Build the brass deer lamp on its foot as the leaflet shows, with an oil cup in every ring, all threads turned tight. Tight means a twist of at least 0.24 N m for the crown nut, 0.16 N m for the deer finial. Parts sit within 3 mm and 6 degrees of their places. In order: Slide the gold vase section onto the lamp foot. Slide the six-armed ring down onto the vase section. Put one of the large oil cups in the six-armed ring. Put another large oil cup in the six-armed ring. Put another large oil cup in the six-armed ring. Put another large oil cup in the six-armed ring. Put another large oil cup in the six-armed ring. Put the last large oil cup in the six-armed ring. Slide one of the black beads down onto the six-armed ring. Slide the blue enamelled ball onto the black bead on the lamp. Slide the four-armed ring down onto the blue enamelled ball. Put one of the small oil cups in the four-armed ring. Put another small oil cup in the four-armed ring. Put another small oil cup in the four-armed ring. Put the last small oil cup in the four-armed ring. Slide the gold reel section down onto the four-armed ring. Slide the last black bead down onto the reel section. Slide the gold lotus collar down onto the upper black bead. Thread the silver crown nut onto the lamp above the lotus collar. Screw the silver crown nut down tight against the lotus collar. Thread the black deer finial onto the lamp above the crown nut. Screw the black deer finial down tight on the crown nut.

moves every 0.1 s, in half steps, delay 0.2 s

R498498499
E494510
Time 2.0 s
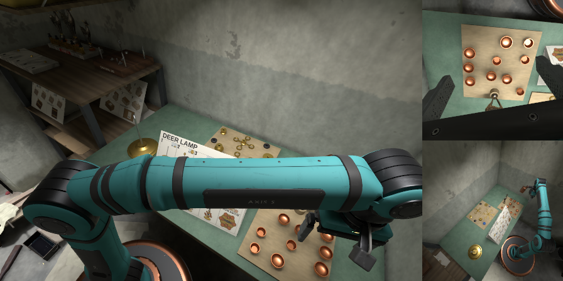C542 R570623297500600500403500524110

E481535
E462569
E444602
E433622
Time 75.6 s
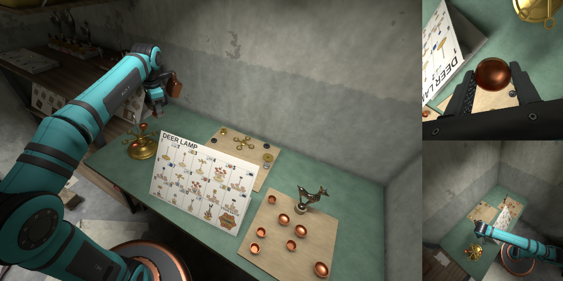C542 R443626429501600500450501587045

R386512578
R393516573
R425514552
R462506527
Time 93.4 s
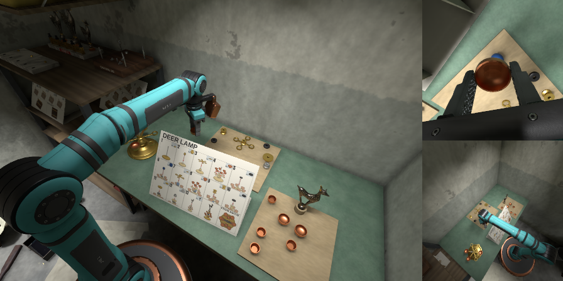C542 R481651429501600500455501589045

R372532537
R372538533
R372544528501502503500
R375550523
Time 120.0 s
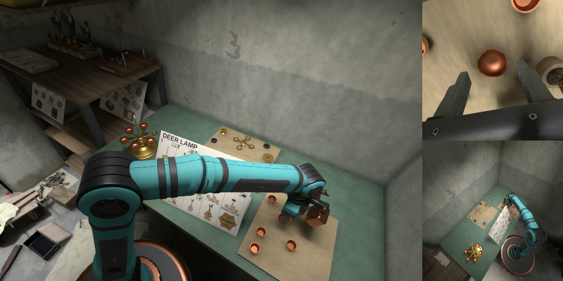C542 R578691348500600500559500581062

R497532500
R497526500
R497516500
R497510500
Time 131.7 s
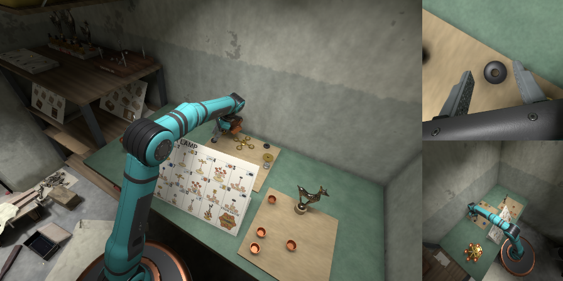C542 R509693468458591492482500598053

hold
R496496499
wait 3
R498504500
R496512499
R496522499
R496528497
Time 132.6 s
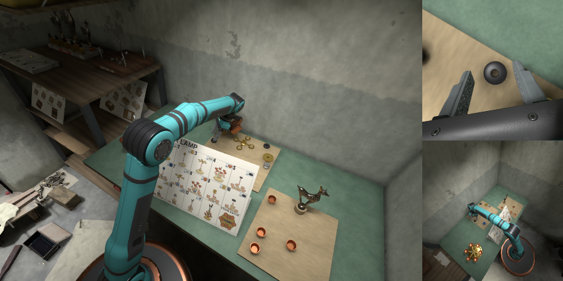C542 R509693468458591493482500598053

R496528497
R498524498
R498516500
R498510500
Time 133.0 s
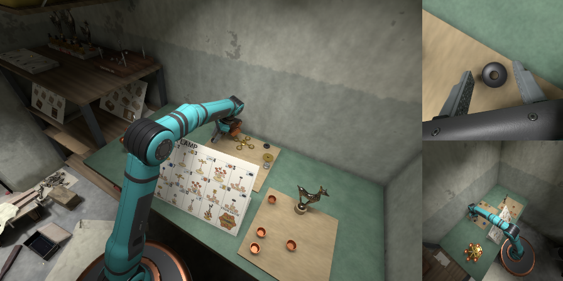C542 R508698468458591492482500598053

hold
hold
hold
R498498498500500500472
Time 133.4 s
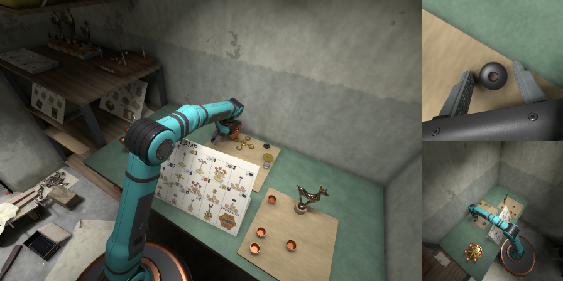C542 R508700468458591492482500598053

hold
hold
R498496500
hold
hold
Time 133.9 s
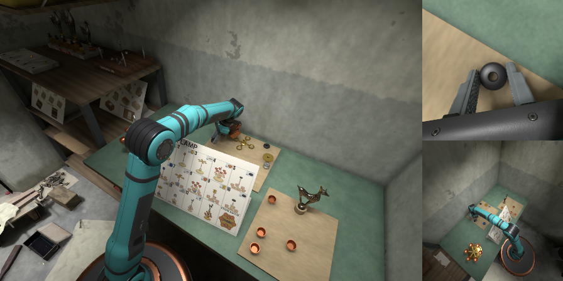C542 R508700468458590492482500598036

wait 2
R498492498
R496484497
R490466498
R480450496
R459428493
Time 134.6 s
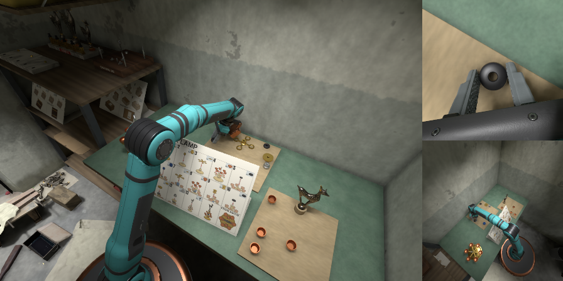C542 R508698467458590492482500598036

R437414489
R417406487500498500500
R405408485
R399414484
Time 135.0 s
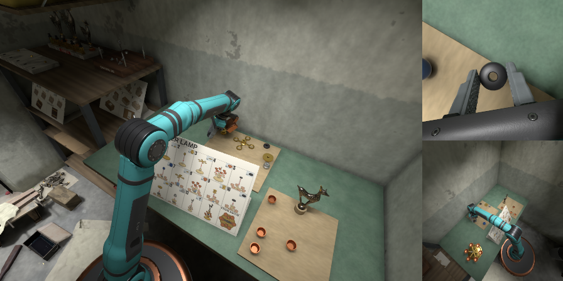C542 R501687466458591492482500598036

R393420482
R390426481500498500500
R388428481
R388430481
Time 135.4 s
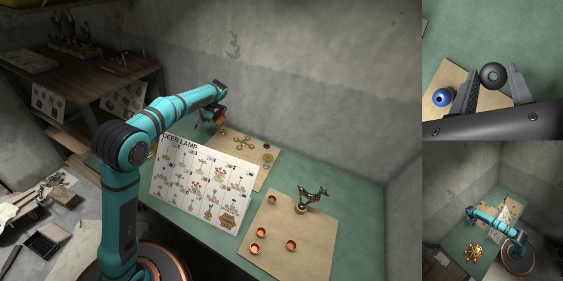C542 R481671463459591492481500598036

R386432480
R384438479500498502500
R382440481
R382442480
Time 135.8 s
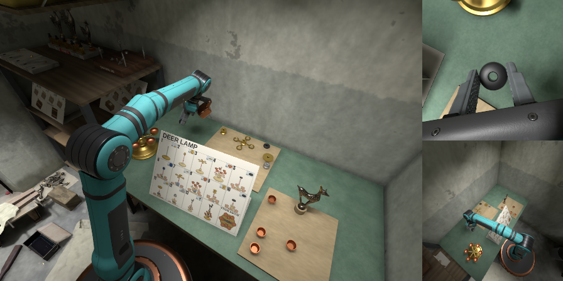C542 R464661461459591492481500598036

R382444480500498500500
R382444479
R380448479
R379452480502498502500
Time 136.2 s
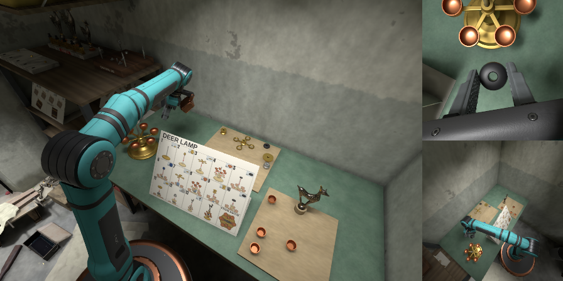C542 R440650457459591491479501598036

R379458480
R390468480
R405480483
R431494487
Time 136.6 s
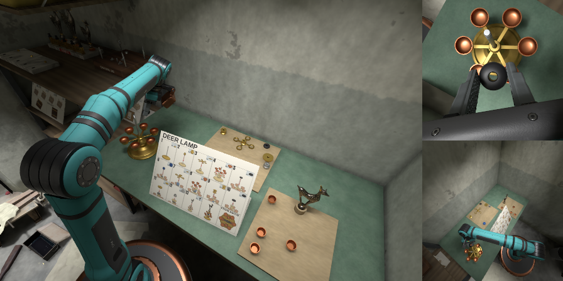C542 R420643454459591491478500598036

R457504492
R479506495
hold
R498498498500500500500
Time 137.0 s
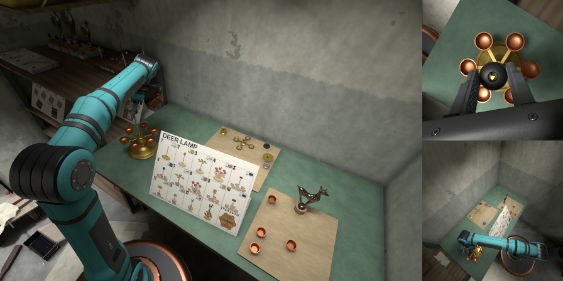C542 R410643452459591491478500598036

hold
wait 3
R503498497
hold
hold
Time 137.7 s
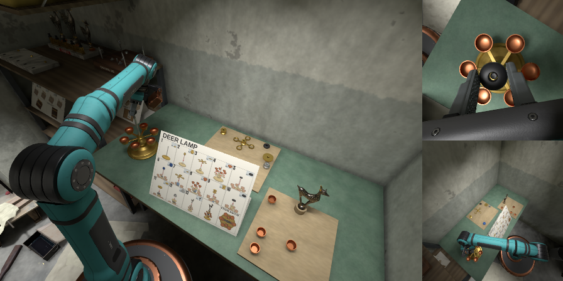C542 R410643452459591491478500598036

R502498498
hold
hold
hold
R498502498
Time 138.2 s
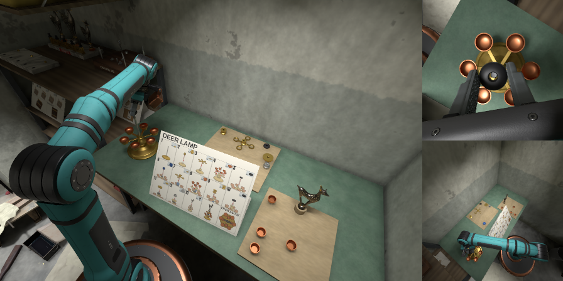C542 R410643452459591491478500598036

R498508498
R498512498
R500512498
R500510498
R500506498
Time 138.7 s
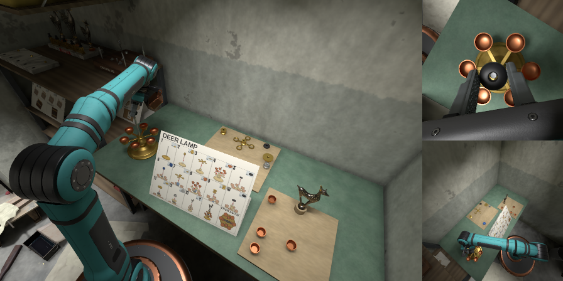C542 R410645452459591491478500598036

hold
hold
hold
R500514498
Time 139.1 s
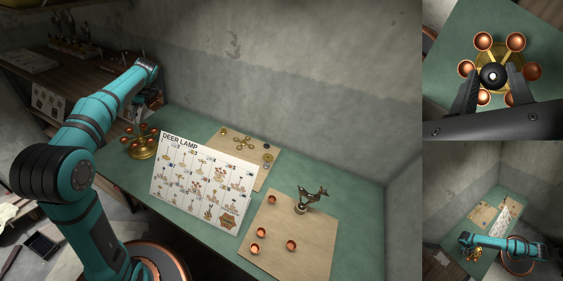C542 R410646452459591491478500598036

R500536498
R500568498
R500590498
R500600498
R500598498
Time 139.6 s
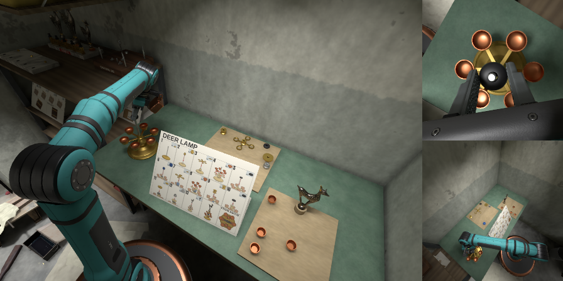C542 R410652452459591491478500598036

R500582498
R500566498
R500546498
R500534498
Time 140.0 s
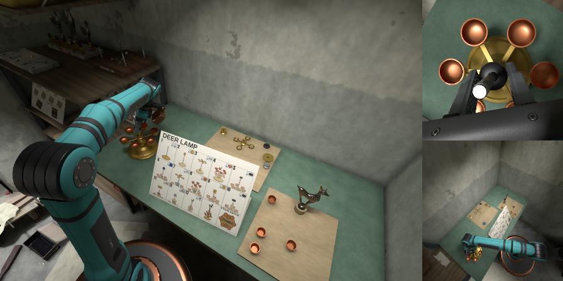C542 R410670452459590490478500598036

R500520498
R500510498
hold
R500500498
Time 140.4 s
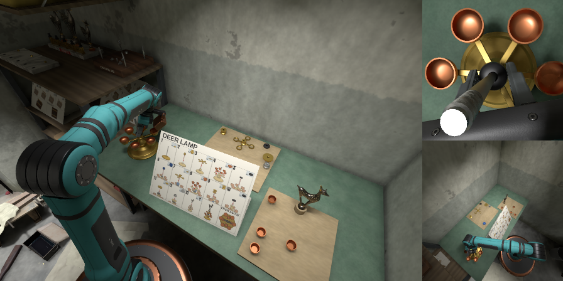C542 R410677452459591491478500598036

hold
hold
R500500498500500500511
hold
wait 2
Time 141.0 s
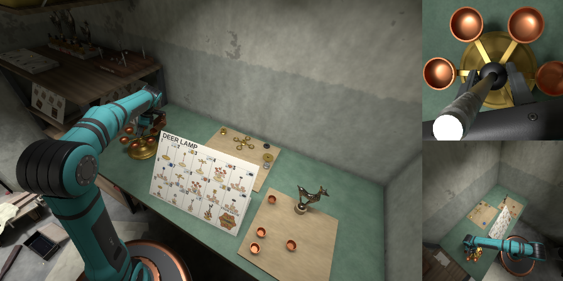C542 R410677452459591491478500598047

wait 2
R500490498
R505484497
R518474494
R537470490
R569470485
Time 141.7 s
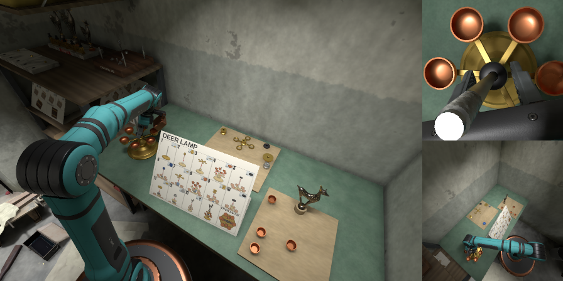C542 R410676452459591491478500598047

R597474479500500500503
R619484473
R627492471500500498503
R629502471
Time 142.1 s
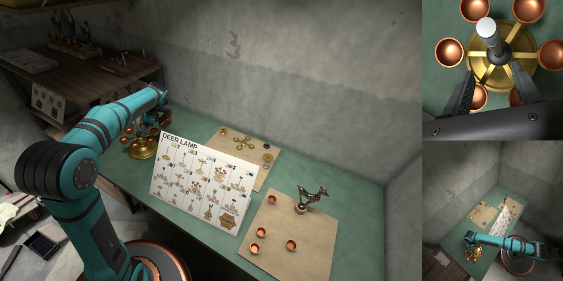C542 R423671449459591491478500598050

R629508471500500498503
R629512471
R629514471498502498500
R629516471
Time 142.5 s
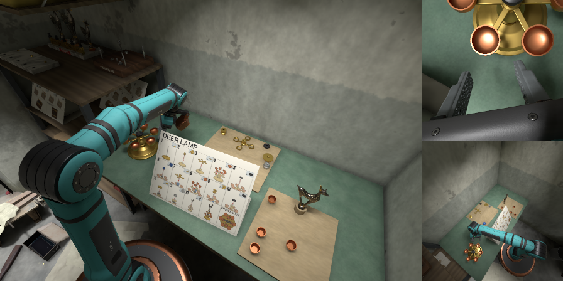C542 R445672445459591491479499598056

R629520473
R628524474
R626528473500500498500
R624532473
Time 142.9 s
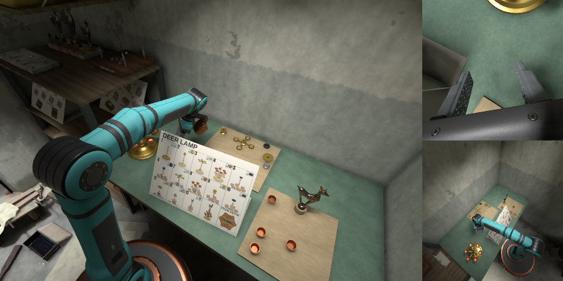C542 R468675440459591491479500598056

R620536472
R607538475
R590538480
R560534486
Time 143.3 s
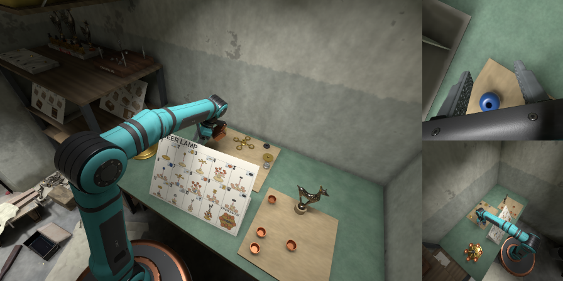C542 R490680436459591492480500598056

R535530491
R513518495
hold
hold
